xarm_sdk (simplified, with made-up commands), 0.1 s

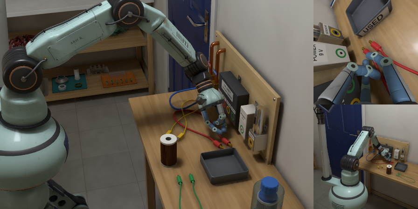R 594 -190 47, 11 -69 -71, -23 68 -70, 14, tips 0 26 111, 13 1 148, -6 3 147. Base. Camera -28 -1247 920, 28 80 -53, 93 -35 -3
arm.set_servo_cartesian([593.7, -190.0, 46.6, -135.8, -4.8, -166.2])
arm.set_gripper_position(86)
arm.move_thumb(0.0, 25.6, 111.2)
arm.move_index(13.0, 1.0, 148.4)
arm.move_middle(-6.1, 3.4, 146.7)
base.move(0.0, 0.0, 0.0)

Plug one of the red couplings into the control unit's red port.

arm.set_servo_cartesian([593.7, -190.0, 51.5, -135.8, -4.8, -166.2])
arm.set_gripper_position(67)
arm.move_index(8.0, 3.0, 146.4)
arm.move_middle(-4.2, 2.9, 145.9)
